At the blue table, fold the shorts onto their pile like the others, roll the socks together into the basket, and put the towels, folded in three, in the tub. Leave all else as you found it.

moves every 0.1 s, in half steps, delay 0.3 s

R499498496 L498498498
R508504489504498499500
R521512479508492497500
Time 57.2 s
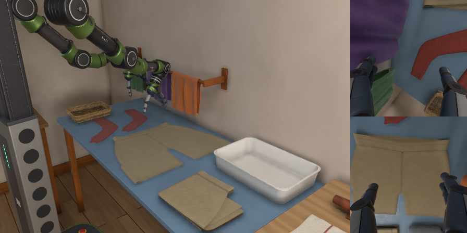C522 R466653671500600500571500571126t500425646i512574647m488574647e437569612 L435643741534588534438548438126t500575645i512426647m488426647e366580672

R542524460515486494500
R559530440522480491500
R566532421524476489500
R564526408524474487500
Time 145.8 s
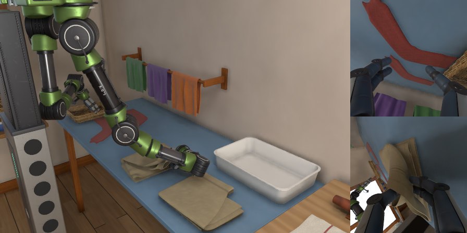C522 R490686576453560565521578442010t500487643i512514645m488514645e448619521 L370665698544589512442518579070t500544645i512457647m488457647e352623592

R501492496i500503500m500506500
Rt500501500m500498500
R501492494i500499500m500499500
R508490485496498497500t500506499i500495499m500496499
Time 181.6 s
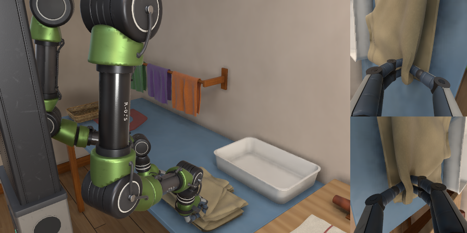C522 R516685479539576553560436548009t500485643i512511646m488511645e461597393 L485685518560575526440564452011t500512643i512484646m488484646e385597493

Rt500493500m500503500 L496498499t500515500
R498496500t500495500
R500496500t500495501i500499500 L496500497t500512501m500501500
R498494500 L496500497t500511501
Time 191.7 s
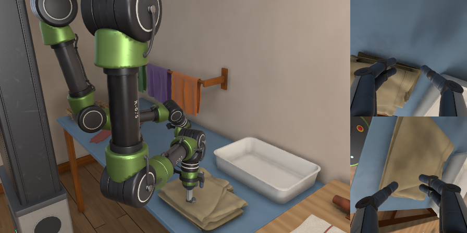C522 R513668488518588543534453581043t500469645i512530647m488529647e468599402 L504668563500600500563500578050t500534645i512467647m488467646e419598506

B500541500
R493498509 B500550500
B500558500
B500562500
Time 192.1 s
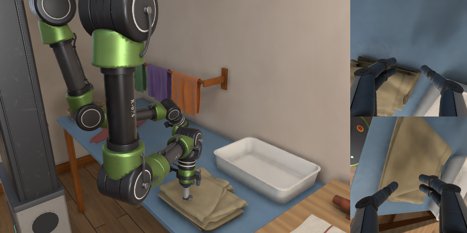C522 R508668495518588544534453581043t500469645i512530647m488529647e462599411 L498668571499600501563500578050t500534645i512467647m488467646e413598514

B500563500
B500561500
B500557500
B500551500
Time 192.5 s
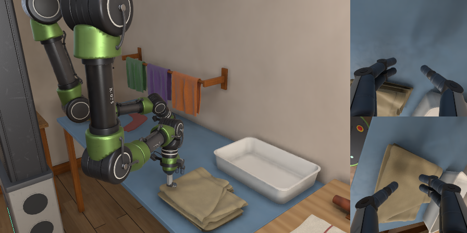C522 R492668517518588543534453582043t500469645i512530647m488529647e448599431 L483669592500600500563500578050t500534645i512467647m488467646e398598534

B500543500
B500533500
B500520500
B500509500
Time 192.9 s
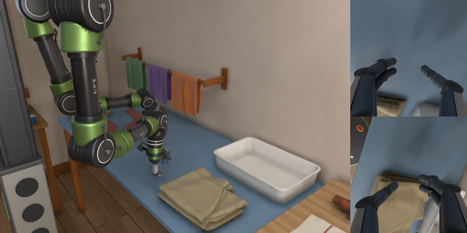C522 R479668534519588543534453582043t500469645i512530647m488529647e435599449 L470669610500600500563500578050t500534645i512467647m488467646e386598552

B501505500
B502508499
B504515499
B506523500
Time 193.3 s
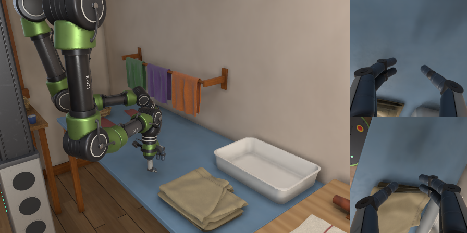C522 R476668538519588543534453581043t500469645i512530647m488529647e431599453 L467668614500600500563500578050t500534645i512467647m488467646e382598557

B508530501
B509536500
B510541500
B511546500
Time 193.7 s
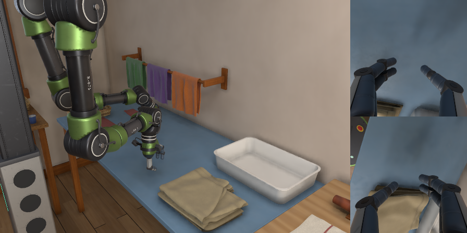C522 R473668546518588543534453581043t500469645i512530647m488529647e428599462 L464668621500600500563500578050t500534645i512467647m488467646e379598565

B513550500
B514555500
B515559500
B516563500
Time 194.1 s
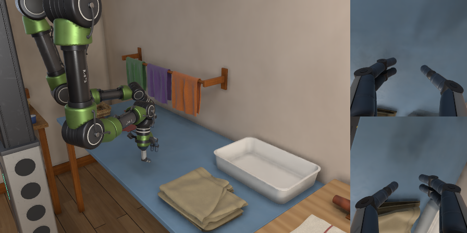C522 R466668564518588543534453581043t500469645i512530647m488529647e421599479 L456668639500600500563500578050t500534645i512467647m488467646e372598582

B517566500
B517568500
B517570500
B518571500
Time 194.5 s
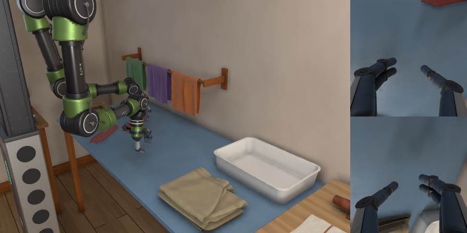C522 R456668589518588543534453581043t500469645i512530647m488529647e411599504 L447668664500600500563500578050t500534645i512467647m488467646e362598607

B518572501
B518571501
B518571500
B518569500
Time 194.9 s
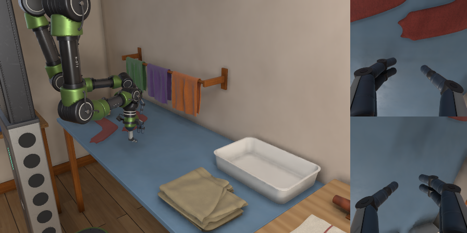C522 R445668617518588543534453581043t500469645i512530647m488529647e400599532 L435668692500600500563500578050t500534645i512467647m488467646e351598635

B517568500
B516565500
B515562500
B515558500
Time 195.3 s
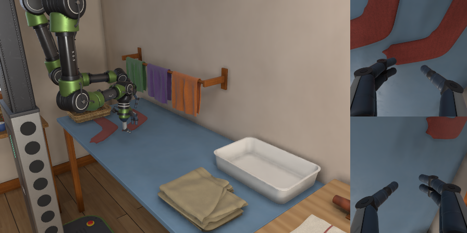C522 R433668645518588543534453582043t500469645i512530647m488529647e389599559 L424668720500600500563500578050t500534645i512467647m488467646e339598663

B514554500
B513550500
B511545500
B510539500
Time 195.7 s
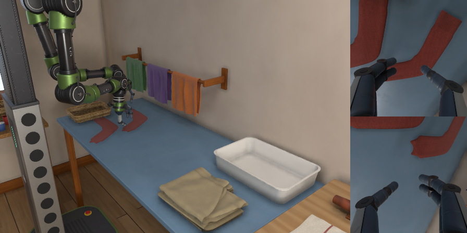C522 R424668668519588543534453582043t500469645i512530647m488529647e379599583 L414668744500600500563500578050t500534645i512467647m488467646e330598686

B508533500
B507527500
B505521500
B504514500
